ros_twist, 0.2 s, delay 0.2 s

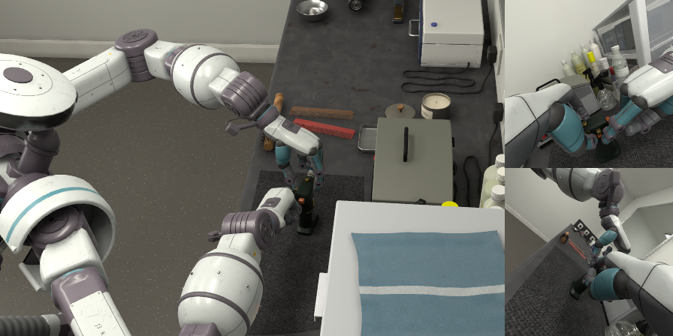R 567 -361 79, 44 3 -90, 74 56 38, 0, tips 45 95 117, 40 135 150, 8 50 80. L 654 -307 120, -2 -27 -96, -57 79 -21, 13, tips 22 -35 153, 23 -81 155, 9 -56 79. Camera -231 -1472 1403, 41 65 -64, 81 -58 -7

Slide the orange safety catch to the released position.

right_twist: {linear: {x: -0.041, y: -0.020, z: 0.002}, angular: {x: 0.00, y: 0.00, z: 0.00}}
right_gripper: {position: 0.000}
right_thumb: {thumb_x: 0.000, thumb_y: 0.000, thumb_z: 0.000}
right_index: {index_x: -0.001, index_y: 0.005, index_z: 0.000}
right_middle: {middle_x: 0.000, middle_y: 0.000, middle_z: 0.000}
left_twist: {linear: {x: 0.000, y: 0.000, z: 0.000}, angular: {x: 0.00, y: 0.00, z: 0.00}}
left_gripper: {position: 0.000}
left_thumb: {thumb_x: 0.000, thumb_y: 0.000, thumb_z: 0.000}
left_index: {index_x: 0.000, index_y: 0.000, index_z: 0.000}
left_middle: {middle_x: 0.000, middle_y: 0.000, middle_z: 0.000}
